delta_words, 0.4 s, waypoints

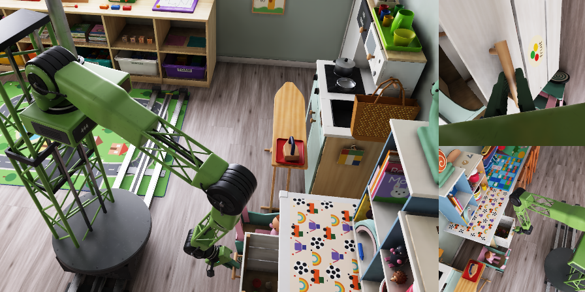R 81 1513 768, 71 69 -10, -69 72 9, 15. Base. Camera 1891, 0 71 71, 100 0 0

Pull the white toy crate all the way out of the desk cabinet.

R left 91 down 2 away 12 tipaway 1 tipleft 2 close 15 B500500500
